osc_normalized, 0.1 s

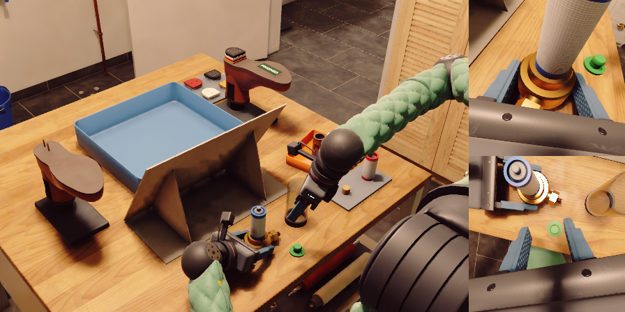R 507 -53 142, 36 16 -92, 41 -91 0, 44. L 575 3 21, 8 -90 -42, -100 -9 0, 68. Camera -67 692 993, 58 -55 -60, -69 -73 1

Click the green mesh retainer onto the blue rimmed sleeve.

[-0.012, -0.015, -0.124, 0.005, 0.006, -0.012, 0.21, 0.000, -0.002, 0.000, 0.000, 0.000, -0.001, -0.05]
